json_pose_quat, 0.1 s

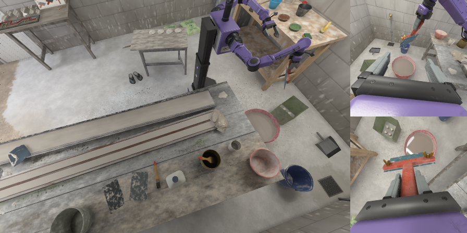R 438 -586 1108, 20 -12 -97, -56 -83 -1, 37. L 453 -217 1152, 8 -94 -34, -100 -9 0, 94. Base. Camera -687 -1236 2030, 5 43 -90, 97 -23 -5
{"right": {"position": [0.438, -0.586, 1.108], "rotation": [0.027, 0.949, -0.293, 0.112], "gripper": 0.037}, "left": {"position": [0.453, -0.217, 1.152], "rotation": [0.387, 0.603, -0.554, 0.424], "gripper": 0.094}, "base": [0.000, 0.000, 0.000]}

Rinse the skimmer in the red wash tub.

{"right": {"position": [0.438, -0.587, 1.109], "rotation": [0.027, 0.949, -0.293, 0.113], "gripper": 0.000}, "left": {"position": [0.453, -0.218, 1.152], "rotation": [0.387, 0.603, -0.555, 0.423]}, "base": [0.057, -0.002, -0.061]}
